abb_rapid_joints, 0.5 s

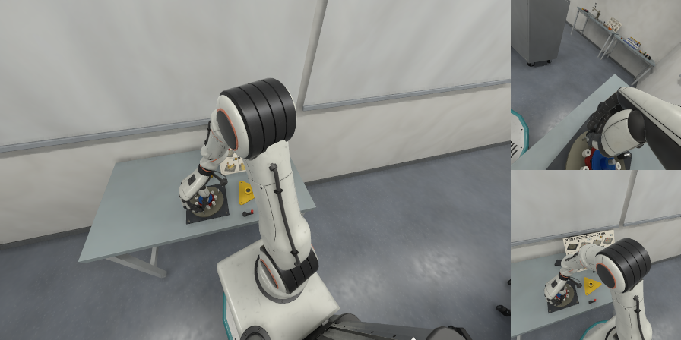R joints -5 19 123 -114 -59 76, 452 168 93, -7 -2 -100, 0 100 -2, 4, tips 22 55 176, 34 80 178, 9 80 178, -15 61 80, -31 59 72. Torso joints 542. Camera 9 121 804, 56 -30 -77, -47 -88 0
MoveAbsJ [-5.2,18.6,123.5,-114.5,-58.9,75.7], vmax, fine, tool0;
g_MoveTo 4.1;
Set_thumb [21.8,54.6,176.3];
Set_index [34.2,79.8,178.1];
Set_middle [8.6,80.3,177.5];
Set_ring [-14.6,60.7,79.6];
Set_little [-31.1,59.4,72.1];
Set_torso [542.0];

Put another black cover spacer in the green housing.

MoveAbsJ [-5.2,19.9,123.5,-113.9,-57.9,74.0], vmax, fine, tool0;
g_MoveTo 0.0;
Set_thumb [22.7,63.0,173.9];
Set_index [33.1,75.5,176.8];
Set_middle [8.6,76.2,175.4];
Set_ring [-14.9,61.1,79.1];
Set_little [-30.5,59.4,72.2];
